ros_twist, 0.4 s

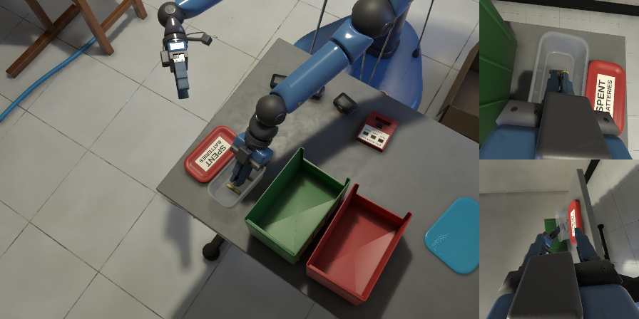R 691 -222 112, 68 70 -21, -2 -27 -96, 59. L 799 35 43, 65 -6 -76, -9 -100 0, 9. Camera 1098 399 1249, -26 -30 -92, -59 80 -9

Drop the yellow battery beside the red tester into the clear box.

right_twist: {linear: {x: 0.000, y: 0.000, z: 0.000}, angular: {x: 0.00, y: 0.00, z: 0.00}}
right_gripper: {position: 0.059}
left_twist: {linear: {x: 0.000, y: 0.000, z: 0.000}, angular: {x: 0.00, y: 0.00, z: 0.00}}
left_gripper: {position: 0.024}
